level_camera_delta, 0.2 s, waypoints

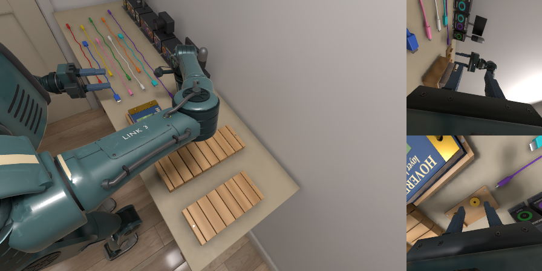R 3 609 518, 0 100 -1, -19 1 98, 44. L -265 530 521, 97 -2 25, -3 -100 4, 50. Base. Camera 665, 12 85 52, 99 -14 0

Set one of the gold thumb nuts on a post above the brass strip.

R500503500500500500500 L500500500500500500500 B500500500
